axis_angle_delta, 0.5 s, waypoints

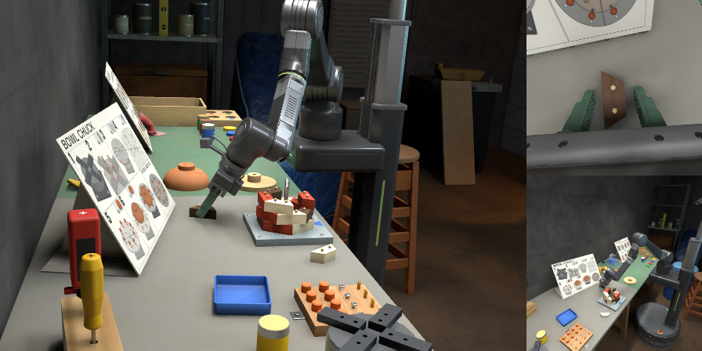R 498 486 21, 47 -17 -86, -33 -94 0, 48. Base. Camera 659 1884 527, -21 -94 -28, -98 20 5

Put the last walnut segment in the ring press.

position: 0.0 0.0 0.0; gripper: 0.0
